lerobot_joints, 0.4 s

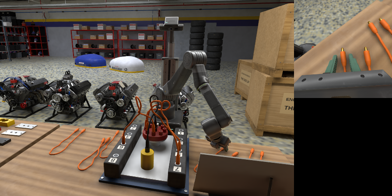R joints -34 56 70 40 74 53, 444 367 16, -52 40 -76, 61 79 0, 32. Torso joints 408. Base. Camera 1448 170 577, -93 -21 -29, -22 98 1
{"j1.pos": -34.0, "j2.pos": 56.0, "j3.pos": 69.5, "j4.pos": 40.3, "j5.pos": 74.2, "j6.pos": 53.3, "grip.pos": 30, "t1.pos": 408.3, "forward.pos": 0.0, "left.pos": 0.0, "turn_left.pos": 0.0}

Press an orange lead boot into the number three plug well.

{"j1.pos": -34.1, "j2.pos": 56.0, "j3.pos": 69.5, "j4.pos": 40.3, "j5.pos": 74.2, "j6.pos": 53.4, "grip.pos": 0, "t1.pos": 408.3, "forward.pos": 0.0, "left.pos": 0.0, "turn_left.pos": 0.0}
